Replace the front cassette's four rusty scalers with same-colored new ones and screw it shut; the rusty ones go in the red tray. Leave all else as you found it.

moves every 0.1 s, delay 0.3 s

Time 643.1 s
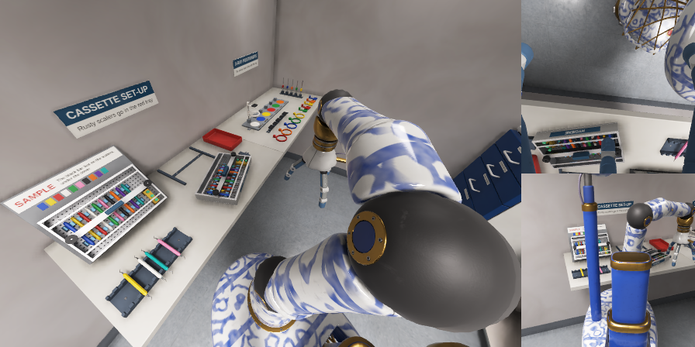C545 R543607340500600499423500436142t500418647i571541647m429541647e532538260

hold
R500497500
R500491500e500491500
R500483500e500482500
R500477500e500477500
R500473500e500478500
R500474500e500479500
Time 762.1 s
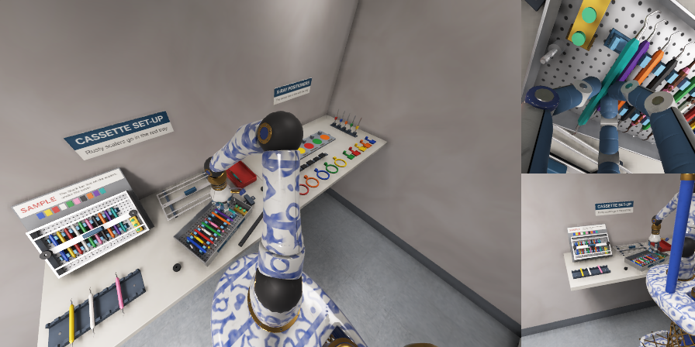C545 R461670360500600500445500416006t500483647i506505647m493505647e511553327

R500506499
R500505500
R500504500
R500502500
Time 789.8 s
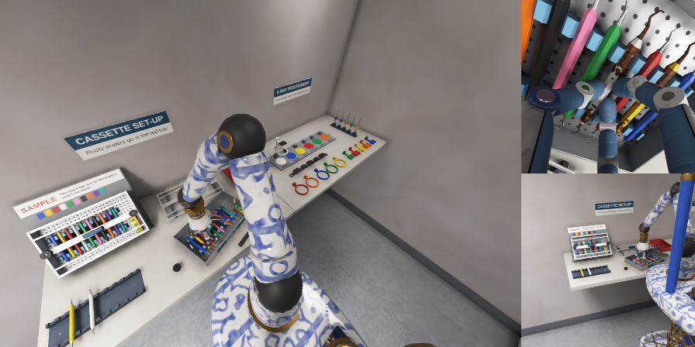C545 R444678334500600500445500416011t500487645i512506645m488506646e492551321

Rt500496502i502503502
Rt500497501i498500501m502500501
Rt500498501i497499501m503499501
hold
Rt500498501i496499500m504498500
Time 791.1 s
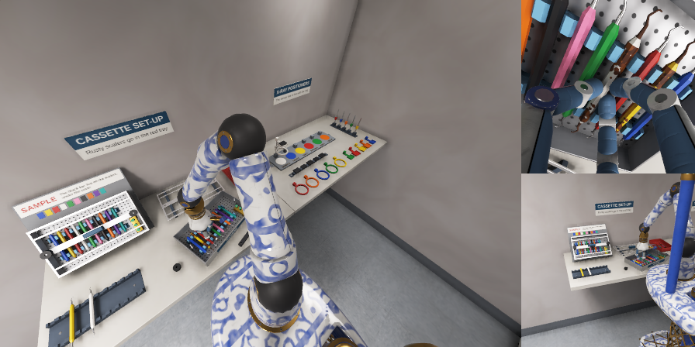C545 R443677334499600501445500416008t500485646i510504648m490504648e492551321

hold
hold
R500505500m507495496
R499504498500500499500
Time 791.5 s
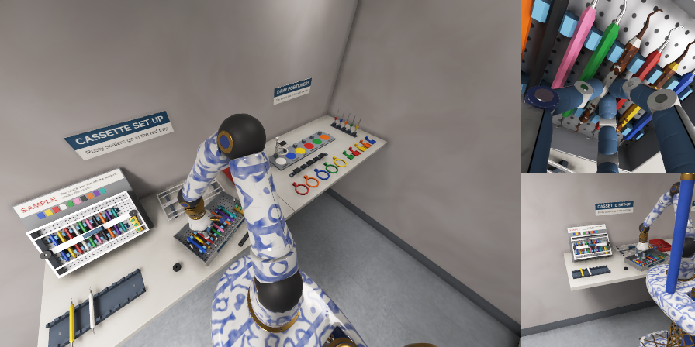C545 R443678334499600500445500416006t500486646i509505646m492505647e492551321

R499503498503500497500
R499502498507500495500
R498502498509500494500
R498501498510500494500
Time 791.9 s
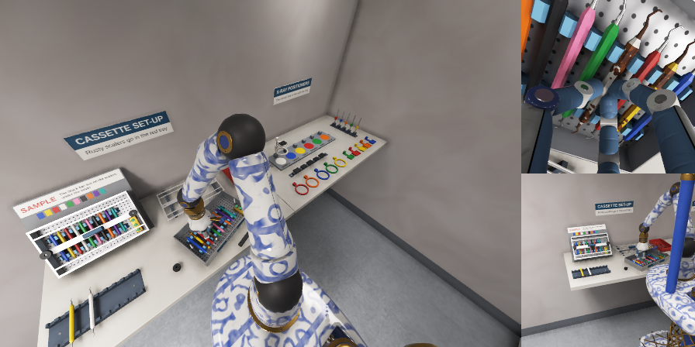C545 R443678333500600501445501416005t500486646i508504646m494504646e491551320

R499501498510500494500
R499501498510500493500
R499501498510500493500
R499500498509500494500e484503492
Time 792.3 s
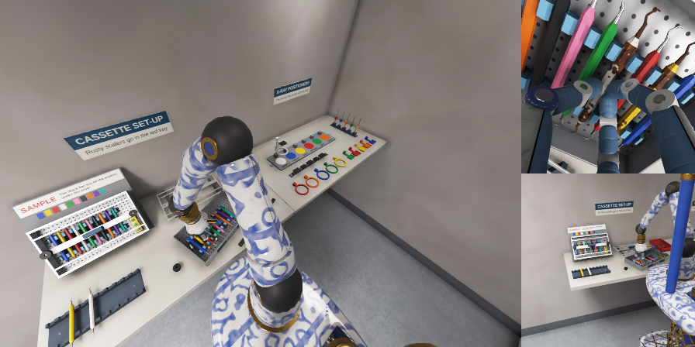C545 R443677333508599512446514417004t500485646i507503646m494504646e485550315

R499499499506500496500
R500498500502500499500
R500497500496500502500
R501495501492500505500
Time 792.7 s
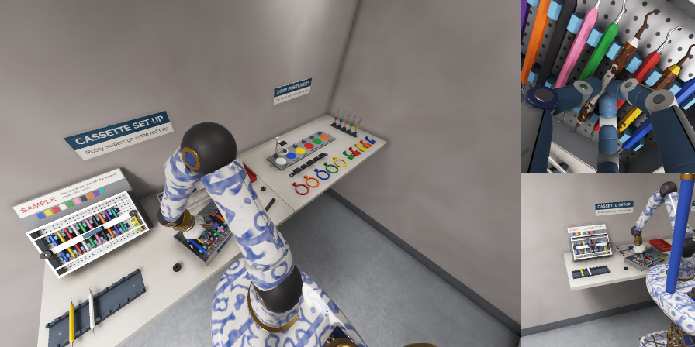C545 R443677333516596525448530420004t500484647i507503646m494503646e478550310

R501496502494500505500
hold
hold
hold
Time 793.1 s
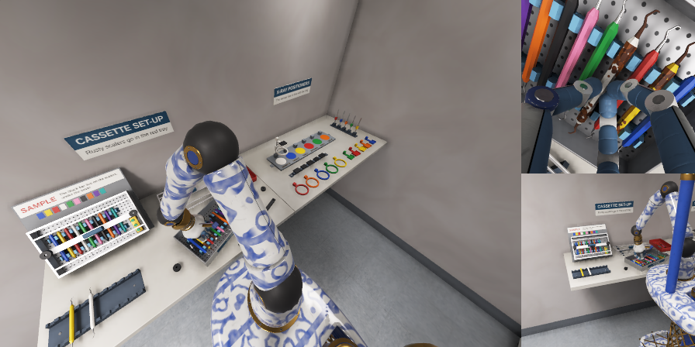C545 R443676333514597521447525419004t500485647i507504646m494503646e481549311

R500497500
R500494500
R500490500
R500486500
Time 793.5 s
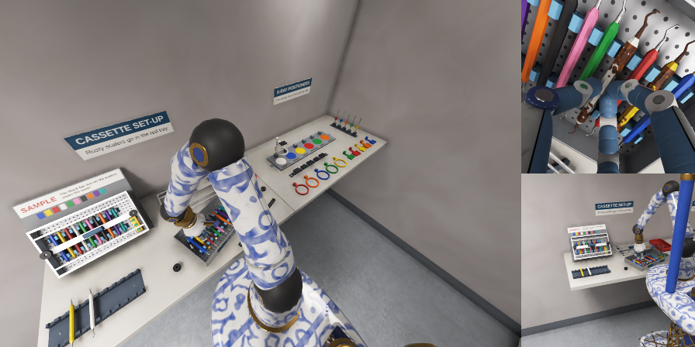C545 R443675333512597519447523418004t500485647i507504646m494503646e482549311

R500478502
R502472506499501500500
R505477518499502501500
R509487531498503501500
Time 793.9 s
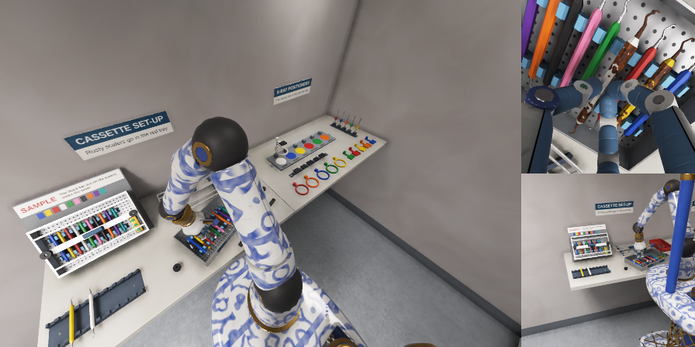C545 R443671333512597520447523418004t500485647i507504646m494504646e485547309

R512495545498504502500
R515499553497505503500
R517500558497506503500
R518500560498506503500
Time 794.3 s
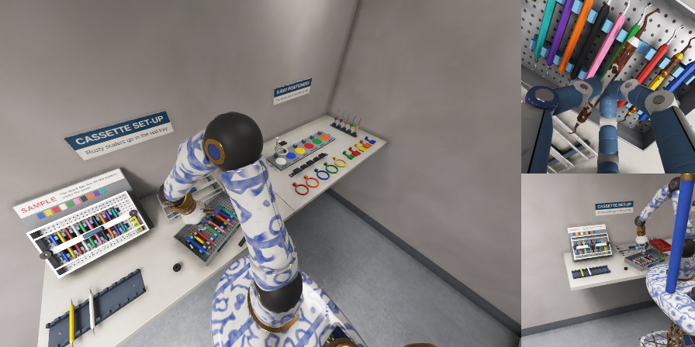C545 R445662340512598518444521420004t500485647i507504646m494504646e491544307

R518500560498506503500
R517500559498506503500
R517500559498506503500
R517500559498506503500
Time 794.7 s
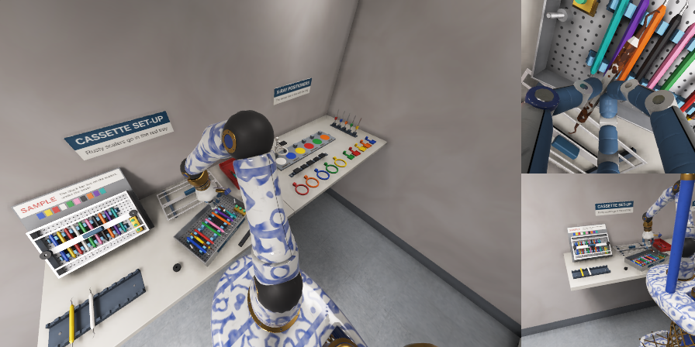C545 R452662363509599512437515424004t500485647i507504646m494504646e496548318

R517500560498506503500
R517500559498507503500
R516501558497506502500
R515501556498506502500
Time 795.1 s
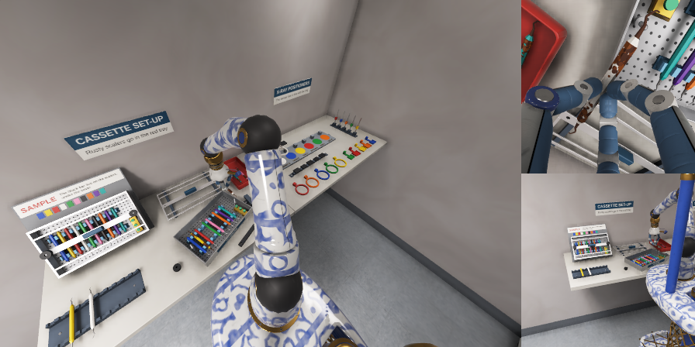C545 R459662388505600507430508429004t500485647i507504646m494504646e501558331

R512501548498505502500
R510503538499504502500
R506508524
R503513513501501500500
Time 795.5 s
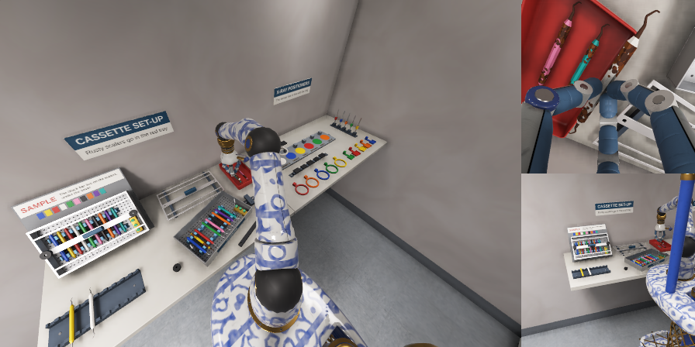C545 R465662412502600501424502435004t500485647i507504646m494504646e503573344

R501509504
R500503501
hold
hold
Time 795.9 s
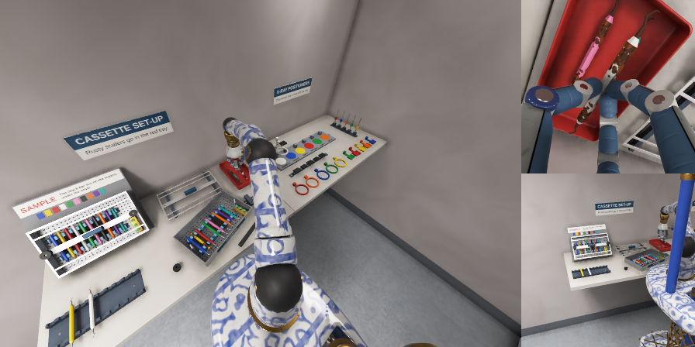C545 R469665423500600500421500438004t500485647i507504646m494504646e501586351

hold
hold
R500509500
R499518500
R499523500
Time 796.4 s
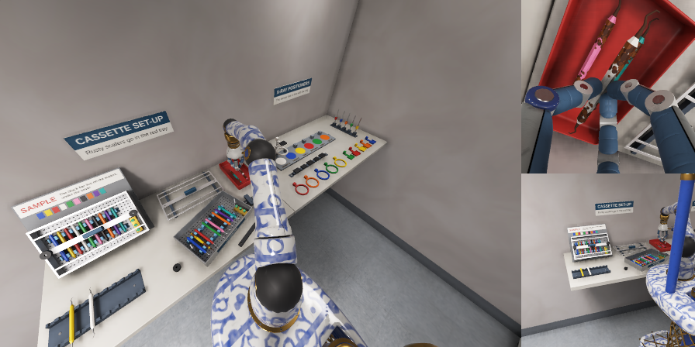C545 R469666423500600500421500438004t500485647i507504646m494504646e501586351

R500522500
R500518500
R500512500
R500507500
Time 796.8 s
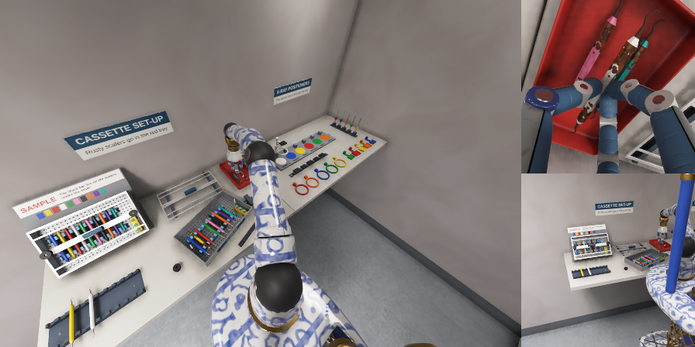C545 R469672423500600500421500438004t500485647i507504646m494504646e501589352

R500506500
Rt500504498i497499497m502499498
Rt500500499i503502499m496502500
Rt500498500i508504500m492505501
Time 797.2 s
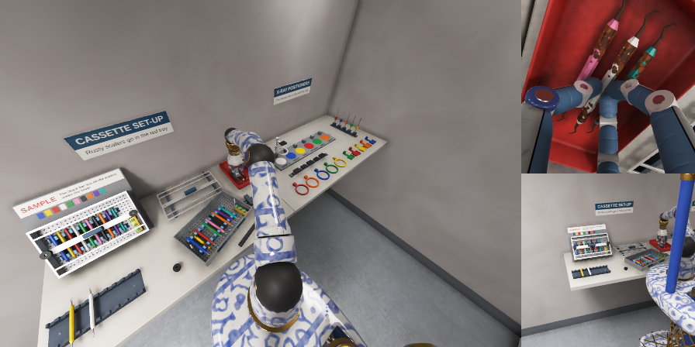C545 R469678424500600500421500438004t500485647i507504646m494504646e501591353

Ri508504501m492504501
hold
hold
hold
